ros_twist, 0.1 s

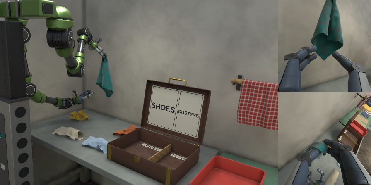R 650 -20 1360, 35 -67 -65, -67 -67 33, 0, tips 0 -3 146, 12 6 148, -12 5 147. L 574 54 1052, 82 -39 42, -43 -90 0, 40, tips 0 30 145, 12 -28 147, -12 -27 147. Base. Camera -783 -1378 1532, 80 56 -23, 58 -81 5

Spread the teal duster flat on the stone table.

right_twist: {linear: {x: -0.014, y: 0.016, z: 0.002}, angular: {x: 0.00, y: 0.00, z: -0.27}}
right_gripper: {position: 0.000}
right_thumb: {thumb_x: 0.000, thumb_y: 0.000, thumb_z: 0.000}
right_index: {index_x: 0.000, index_y: 0.000, index_z: 0.000}
right_middle: {middle_x: 0.000, middle_y: 0.000, middle_z: 0.000}
left_twist: {linear: {x: -0.006, y: -0.017, z: 0.014}, angular: {x: 0.06, y: -0.09, z: 0.16}}
left_gripper: {position: 0.032}
left_thumb: {thumb_x: 0.000, thumb_y: -0.016, thumb_z: 0.000}
left_index: {index_x: 0.000, index_y: 0.014, index_z: 0.000}
left_middle: {middle_x: 0.000, middle_y: 0.000, middle_z: 0.000}
cmd_vel: {linear: {x: 0.000, y: 0.000}, angular: {z: 0.00}}
